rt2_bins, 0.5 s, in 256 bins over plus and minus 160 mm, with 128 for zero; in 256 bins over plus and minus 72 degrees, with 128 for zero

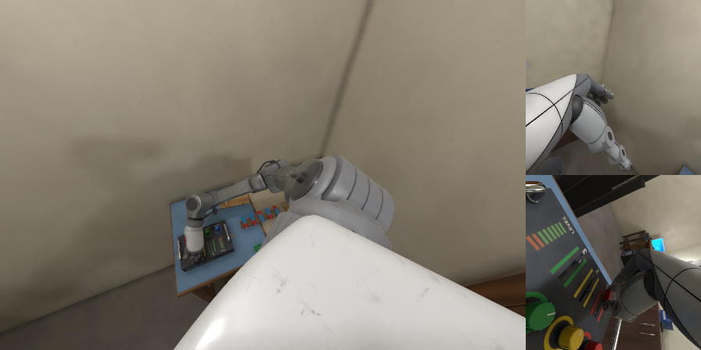R 477 -110 62, 30 46 -84, -83 56 1, 7, tips 16 34 134, 18 66 136, 7 48 67, -11 47 60. L 280 418 756, 50 -55 -67, -80 -60 -11, 104, tips 9 10 133, 25 -112 135, 7 -113 135, -11 -113 131. Base. Head -58 47. Camera 95 -65 822, 36 -57 -74, -84 -54 0

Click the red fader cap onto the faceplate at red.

0 128 128 125 128 128 128 255 129 128 128 128 128 128 128 128 128 128 128 128 128 128 128 128 128 128 0 128 128 128 128 128 128 128 128 128 128 128 128 128 128 128 128 128
